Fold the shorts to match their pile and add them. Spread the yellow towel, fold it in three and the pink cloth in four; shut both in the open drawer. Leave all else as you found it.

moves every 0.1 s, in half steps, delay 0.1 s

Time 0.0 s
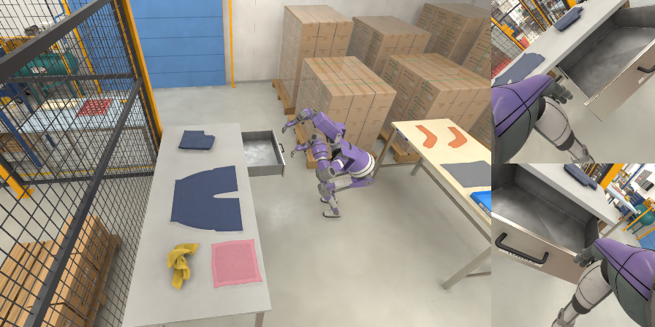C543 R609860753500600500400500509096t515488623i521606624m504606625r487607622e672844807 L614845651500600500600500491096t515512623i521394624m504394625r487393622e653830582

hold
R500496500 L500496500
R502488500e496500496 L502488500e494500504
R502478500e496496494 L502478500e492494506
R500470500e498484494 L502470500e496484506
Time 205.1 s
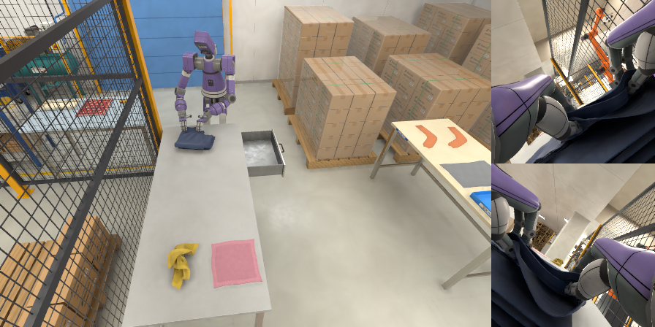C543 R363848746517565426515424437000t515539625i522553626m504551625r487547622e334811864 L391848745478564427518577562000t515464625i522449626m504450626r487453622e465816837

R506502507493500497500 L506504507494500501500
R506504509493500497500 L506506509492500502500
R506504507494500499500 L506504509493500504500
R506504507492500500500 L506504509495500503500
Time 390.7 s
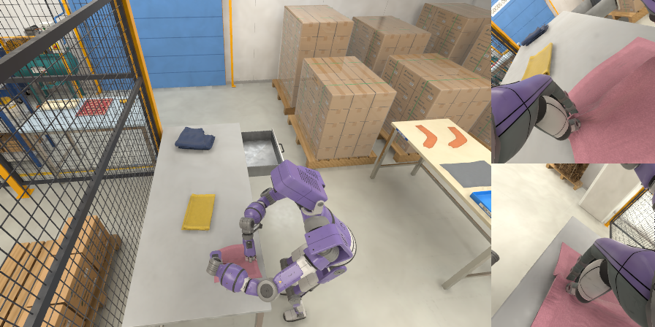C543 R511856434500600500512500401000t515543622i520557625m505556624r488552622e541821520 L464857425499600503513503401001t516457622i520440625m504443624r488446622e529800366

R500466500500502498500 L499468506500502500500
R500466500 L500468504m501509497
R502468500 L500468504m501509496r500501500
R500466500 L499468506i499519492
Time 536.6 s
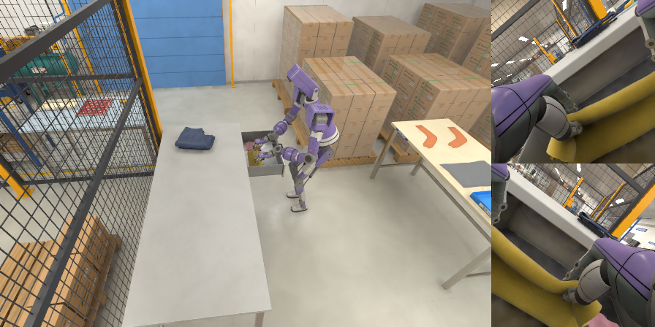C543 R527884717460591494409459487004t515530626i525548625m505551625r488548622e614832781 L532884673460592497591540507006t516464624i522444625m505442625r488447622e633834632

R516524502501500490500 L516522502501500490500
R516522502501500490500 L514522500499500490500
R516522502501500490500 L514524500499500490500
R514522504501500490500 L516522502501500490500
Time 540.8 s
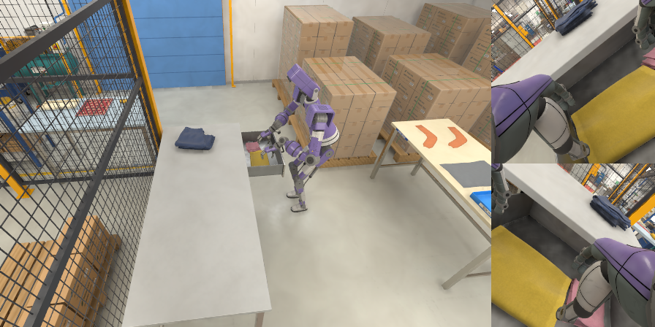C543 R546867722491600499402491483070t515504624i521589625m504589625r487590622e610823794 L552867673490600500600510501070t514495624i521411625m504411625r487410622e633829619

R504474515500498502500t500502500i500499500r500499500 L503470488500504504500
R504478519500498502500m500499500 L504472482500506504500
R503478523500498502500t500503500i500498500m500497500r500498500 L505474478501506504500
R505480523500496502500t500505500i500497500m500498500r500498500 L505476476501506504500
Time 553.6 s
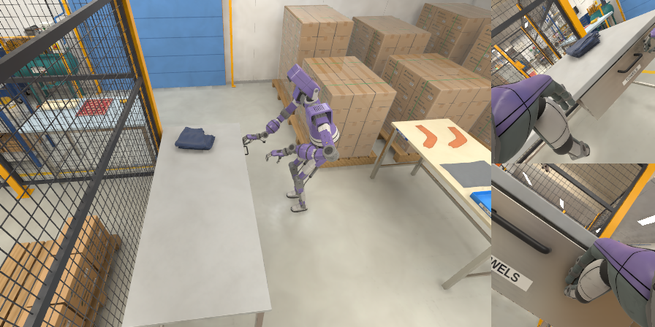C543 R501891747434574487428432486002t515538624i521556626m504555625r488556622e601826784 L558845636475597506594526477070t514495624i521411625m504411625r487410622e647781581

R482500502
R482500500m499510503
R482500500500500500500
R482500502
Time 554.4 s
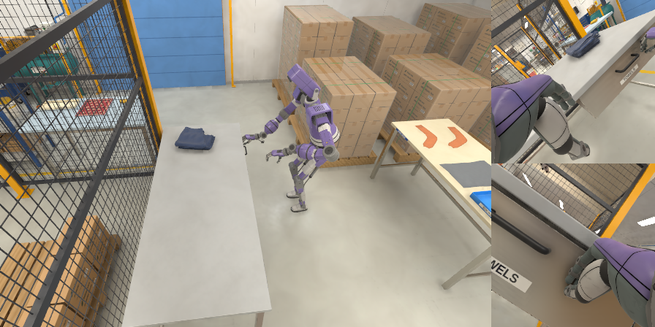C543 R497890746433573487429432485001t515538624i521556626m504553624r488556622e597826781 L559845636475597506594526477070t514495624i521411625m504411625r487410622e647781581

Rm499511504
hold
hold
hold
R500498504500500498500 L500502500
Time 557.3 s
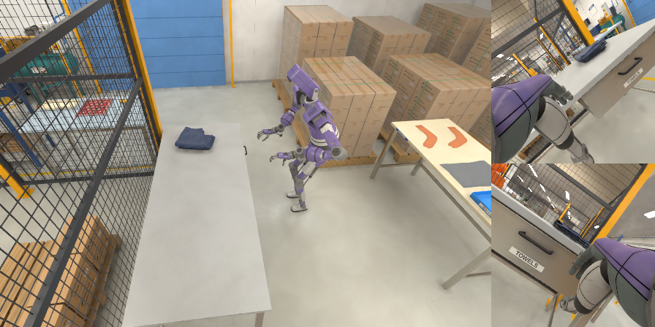C543 R543880753442580488421440485042t515518624i521575626m504576625r487576622e632814809 L568849635462592507591538482096t515510624i521396625m504396625r487396621e663784585

R536478504501500494500t500498500i500502500m500501500r500502500 L508502501501498504500t500501500i500498500r500499500e515506508
R534476506500500496500t500493500i500507500m500506500r500506500 L508504501e513506508
R532478506500500496500t500498500i500501500m500502500r500501500 L508504499500496502500e513508510
R530480504501500494500t501494500i500506500m500507500r500506500 L506504499500496502500i500499500e515510510
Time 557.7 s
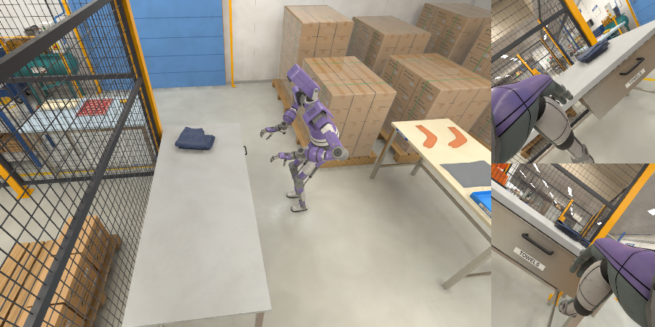C543 R551875754445583489419444484053t514513624i521581626m504580625r487581622e634808814 L570850635460591507590541484096t515511623i521395624m503395625r487394622e667786587

R526482503501500494500t501498500i500502500m500502500r500502500 L506504501500498502500t500501500m501499500r500499500
R518486502t500493500i500507500m500507500r500507500 L504502500
R512490501500500498500t500489500i500511500m500510500r500511500 Lm500499500
R506494501t500484500i500515500m500515500r500516500
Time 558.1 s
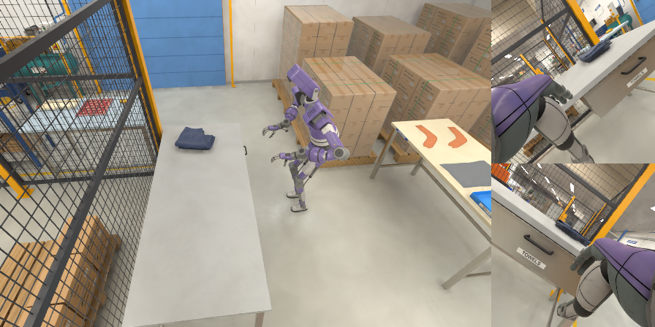C543 R556871755448585489417447484063t515508624i521586626m504586625r487586622e635803817 L571851635459591506590542485096t515512623i521394624m504394625r487393621e670788589

Rt500484498i500513499m500516500r500516500 L500500500502498500500
Rt500490498i500508499
Ri500505499 L500500500500500500500
hold
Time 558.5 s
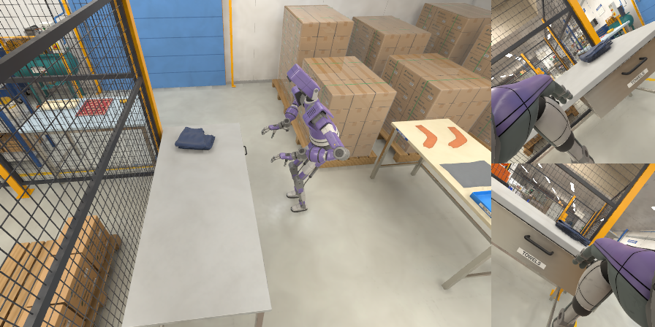C543 R557870755449585489416448484096t515490623i521603625m504604626r487605622e635802818 L571851635458591507590542487096t515512623i521394624m504394625r487393621e670788590

hold
hold
hold
hold
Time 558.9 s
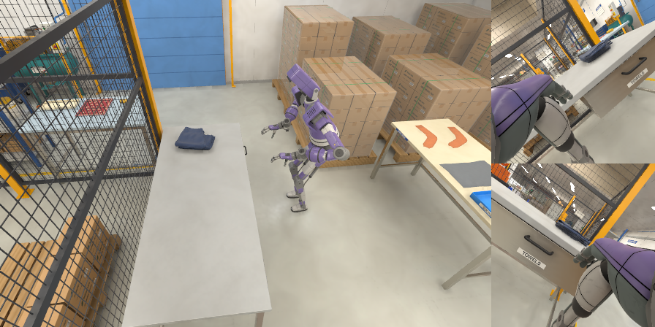C543 R557870755449585489416447484096t515488623i522606624m504606625r487606622e635802818 L571851635458591506590542486096t515512623i521394624m504394625r487393621e670788589

hold
hold
hold
hold
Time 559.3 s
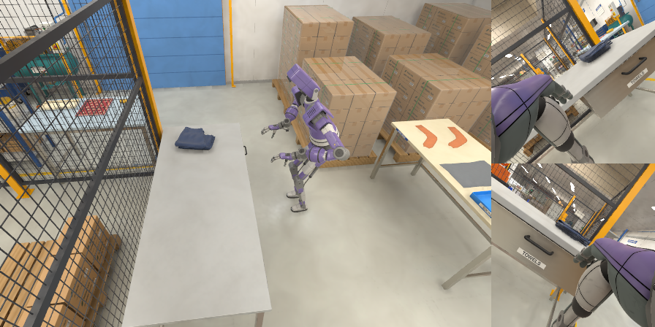C543 R557870755449585489416447484096t515488623i522606624m504606625r487606622e635802818 L571851635458591506590542486096t515512623i521394624m504394625r487393621e670788589

hold
hold
hold
hold
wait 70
done
